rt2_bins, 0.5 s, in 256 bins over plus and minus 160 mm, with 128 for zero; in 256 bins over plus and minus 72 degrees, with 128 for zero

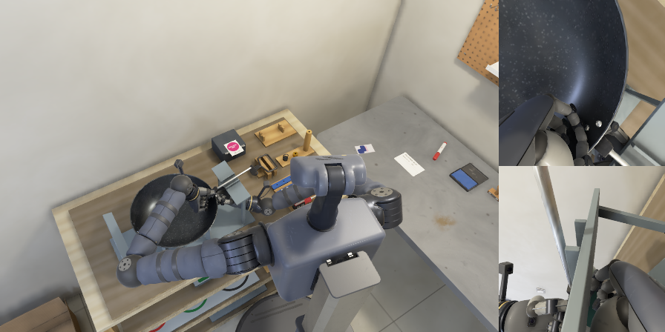R 447 200 177, -21 89 40, 94 30 -16, 0, tips 18 35 106, 19 54 107, 6 44 68, -10 41 60, -21 40 55. L 448 201 180, 8 -86 -51, -16 -51 84, 0, tips 18 -37 106, 21 -48 105, 7 -45 63, -10 -41 57, -22 -41 51. Base. Camera -417 386 1478, 58 -22 -78, -33 -94 2

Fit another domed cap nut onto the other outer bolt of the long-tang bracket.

0 128 128 128 128 128 128 255 128 128 128 128 128 128 128 128 128 128 128 128 128 128 128 128 128 128 133 98 111 255 127 129 129 127 127 128 128 128 131 128 127 129 128 128 129 128 128 128
